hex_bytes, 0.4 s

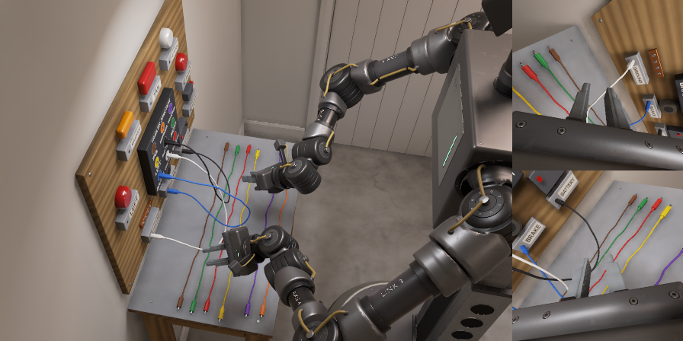R -3 1200 950, -65 60 46, 72 29 63, 23. L -103 1193 687, -80 57 18, -27 -62 74, 23. Base. Camera 2198, 1 78 63, 100 -1 0

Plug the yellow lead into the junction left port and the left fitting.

7FEA029AA6A5871942CAD68C6277E2B57992897CAB800800800
